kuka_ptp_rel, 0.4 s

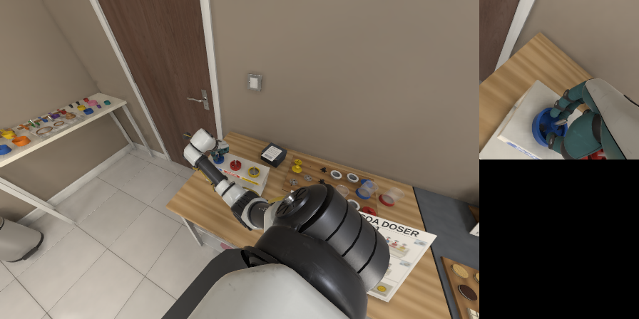R joints 25 14 82 -22 -93 65, 504 -424 165, 0 0 -100, 29 -96 0, 22, tips 14 28 124, 23 64 125, 6 66 125, -10 40 64, -22 40 57. Torso joints 455. Base. Head -49 47. Camera 44 -64 757, 45 -51 -73, -75 -66 0

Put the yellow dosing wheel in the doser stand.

PTP_REL {A1 2.89, A2 3.99, A3 5.72, A4 3.42, A5 -7.59, A6 -4.03}
GRIP(23.1)
SET_thumb({thumb_x 0.8, thumb_y 2.0, thumb_z 0.6})
SET_index({index_x 0.1, index_y 1.6, index_z -0.1})
SET_middle({middle_x 1.1, middle_y -1.9, middle_z 0.5})
SET_ring({ring_x 0.1, ring_y 1.2, ring_z 1.0})
SET_little({little_x 0.5, little_y -1.2, little_z 2.8})
